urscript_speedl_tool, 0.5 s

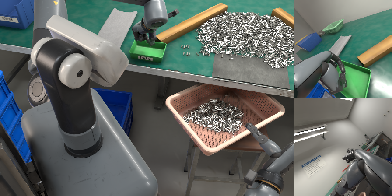R 312 557 436, -8 -5 100, 94 -33 6, 96, tips 17 -13 122, 29 106 124, 6 107 125, -18 107 121. L 2 709 960, 13 99 6, 63 -3 -78, 0, tips 18 -36 107, 24 -52 109, 6 -44 68, -13 -41 60. Camera 1521, 0 73 68, 100 0 0

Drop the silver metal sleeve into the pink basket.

speedl(in_tool([0.000, 0.000, 0.000, 0.00, 0.00, 0.00]), a=5) # right
rq_move(0) # right
set_thumb([0.000, 0.000, 0.000]) # right
set_index([0.000, 0.000, 0.000]) # right
set_middle([0.000, 0.000, 0.000]) # right
set_ring([0.000, 0.000, 0.000]) # right
speedl(in_tool([0.025, 0.105, -0.025, -0.10, 0.13, 0.20]), a=5) # left
rq_move(255) # left
set_thumb([0.000, 0.000, 0.000]) # left
set_index([0.000, 0.000, 0.000]) # left
set_middle([0.000, 0.000, 0.000]) # left
set_ring([0.000, 0.000, 0.000]) # left
